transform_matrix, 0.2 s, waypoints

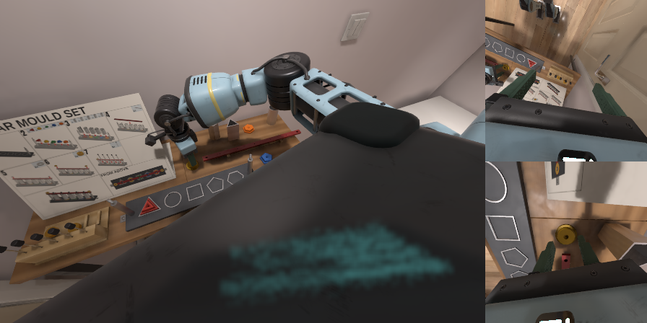R 522 -94 50, 0 0 -100, 100 1 0, 44. L 298 314 458, 0 0 -100, 0 100 0, 110. Base. Head -36 55. Camera 114 -42 547, 47 -33 -82, -58 -81 0
right matrix: -0.010 1.000 0.001 0.522 1.000 0.010 0.001 -0.094 0.001 0.001 -1.000 0.050; gripper: 0.044
left matrix: -1.000 -0.001 -0.001 0.298 -0.001 1.000 0.001 0.314 0.001 0.001 -1.000 0.458; gripper: 0.110
base: 0.000 0.000 0.000
head: -0.621 0.962

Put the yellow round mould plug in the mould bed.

right matrix: -0.011 1.000 0.003 0.523 1.000 0.011 0.002 -0.093 0.002 0.003 -1.000 0.046
left matrix: -1.000 -0.001 -0.001 0.297 -0.001 1.000 0.001 0.314 0.001 0.001 -1.000 0.458
head: -0.619 0.962
